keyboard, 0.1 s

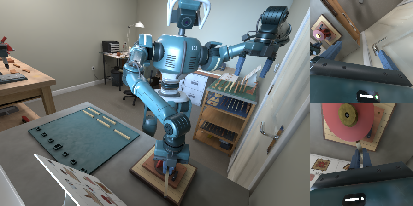R 95 451 352, 2 100 6, 99 -2 -11, 10. L 418 127 595, 0 100 0, 99 0 11, 110. Base. Camera 575, 5 46 89, 99 -10 0

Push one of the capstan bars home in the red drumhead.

R> s3 x1
